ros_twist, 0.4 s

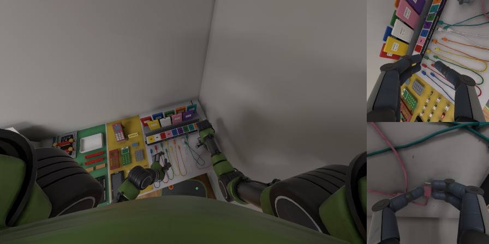R 411 -129 13, 8 5 -100, 80 60 10, 13, tips 0 -15 129, 12 14 131, -12 15 130. L 272 128 173, 75 -7 -66, -58 -55 -60, 26, tips 0 22 145, 12 -21 147, -12 -21 146. Base. Head 3 62. Camera 95 4 953, 47 2 -88, 5 -100 0

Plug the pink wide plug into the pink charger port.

right_twist: {linear: {x: -0.001, y: 0.001, z: -0.008}, angular: {x: 0.00, y: 0.00, z: 0.00}}
right_gripper: {position: 0.013}
right_thumb: {thumb_x: 0.000, thumb_y: 0.000, thumb_z: 0.000}
right_index: {index_x: 0.000, index_y: 0.000, index_z: 0.000}
right_middle: {middle_x: 0.000, middle_y: 0.000, middle_z: 0.000}
left_twist: {linear: {x: 0.000, y: 0.000, z: 0.000}, angular: {x: 0.00, y: 0.00, z: 0.00}}
left_gripper: {position: 0.026}
left_thumb: {thumb_x: 0.000, thumb_y: 0.000, thumb_z: 0.000}
left_index: {index_x: 0.000, index_y: 0.000, index_z: 0.000}
left_middle: {middle_x: 0.000, middle_y: 0.000, middle_z: 0.000}
cmd_vel: {linear: {x: 0.000, y: 0.000}, angular: {z: 0.000}}
head: {pan: 0.00, tilt: 0.00}
